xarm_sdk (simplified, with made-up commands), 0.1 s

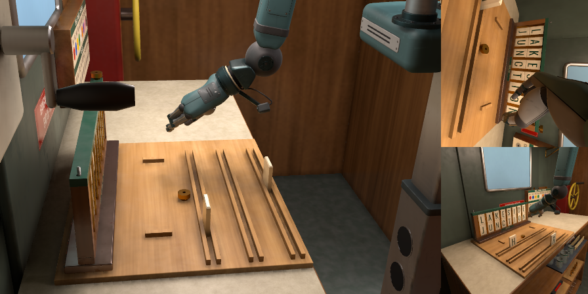R 138 581 125, 56 42 -72, -60 80 0, 22, tips 15 21 124, 15 73 125, 6 43 74. Base. Camera -955 664 597, 89 -14 -43, -14 -99 3
arm.set_servo_cartesian([138.3, 580.7, 125.1, 179.9, 44.2, -142.9])
arm.set_gripper_position(197)
arm.move_thumb(15.0, 21.0, 124.2)
arm.move_index(15.5, 73.0, 125.1)
arm.move_middle(6.1, 43.4, 74.3)
base.move(0.0, 0.0, 0.0)

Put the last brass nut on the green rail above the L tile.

arm.set_servo_cartesian([138.3, 580.7, 125.1, 180.0, 44.3, -143.0])
arm.set_gripper_position(199)
arm.move_thumb(15.1, 20.7, 124.2)
arm.move_index(15.3, 72.6, 125.2)
arm.move_middle(6.1, 43.8, 73.7)
base.move(-55.1, 0.0, -0.1)
